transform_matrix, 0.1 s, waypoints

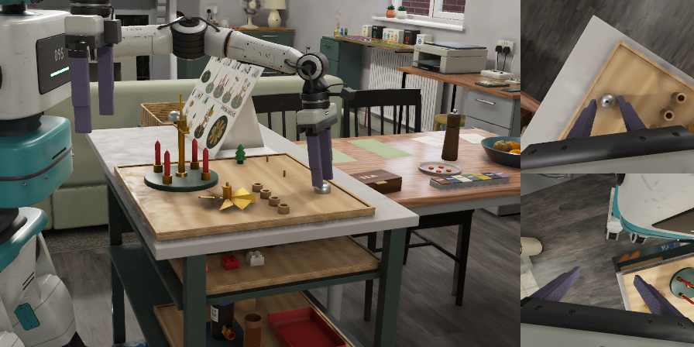R 260 -160 1123, 0 0 -100, 0 100 0, 128. L 672 236 909, 14 -6 -99, -43 -90 0, 51. Camera 568 -1217 1357, -3 96 -29, 100 4 3
right matrix: -1.000 0.001 0.000 0.260 0.001 1.000 0.001 -0.160 0.000 0.001 -1.000 1.123; gripper: 0.128
left matrix: 0.892 -0.431 0.137 0.672 -0.426 -0.902 -0.063 0.236 0.151 -0.002 -0.989 0.909; gripper: 0.051

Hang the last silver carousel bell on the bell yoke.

right matrix: -1.000 0.013 0.001 0.259 0.013 1.000 0.001 -0.160 -0.001 0.001 -1.000 1.124
left matrix: 0.890 -0.434 0.138 0.672 -0.430 -0.901 -0.062 0.236 0.151 -0.004 -0.989 0.892
